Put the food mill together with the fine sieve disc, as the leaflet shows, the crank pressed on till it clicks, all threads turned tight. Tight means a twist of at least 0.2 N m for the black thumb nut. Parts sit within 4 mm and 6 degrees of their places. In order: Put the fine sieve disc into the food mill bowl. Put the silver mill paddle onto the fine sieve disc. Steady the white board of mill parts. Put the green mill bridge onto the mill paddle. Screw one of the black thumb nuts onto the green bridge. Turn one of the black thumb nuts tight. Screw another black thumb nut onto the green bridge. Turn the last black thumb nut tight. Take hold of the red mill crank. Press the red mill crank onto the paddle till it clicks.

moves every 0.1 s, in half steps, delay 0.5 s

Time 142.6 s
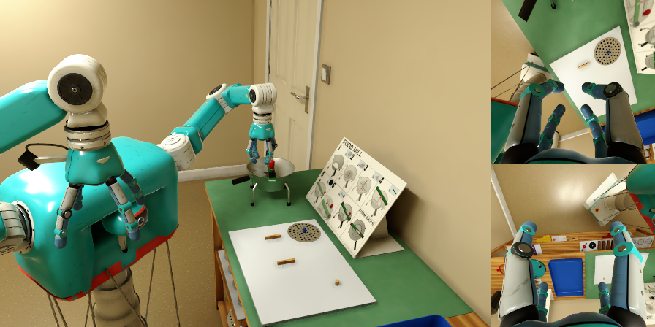C525 R447584377500600501558500582126t500427623i572500623m500572623r428500623e384565368 L515631540500600500585500553040t500526623i527500623m500473623r473500623e479598601

done
